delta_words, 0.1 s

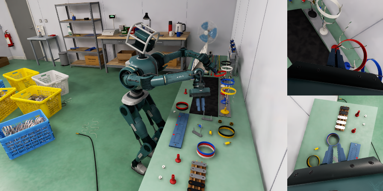R 302 613 941, 3 87 -50, -99 -2 -10, 15. L 618 664 1621, 66 73 15, 41 -19 -89, 4. Base. Camera 887, -3 47 88, 100 6 0

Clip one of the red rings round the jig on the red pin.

R right 0 tipaway 0 L right 15 down 3 near 12 tipaway 0 close 4 B500500500
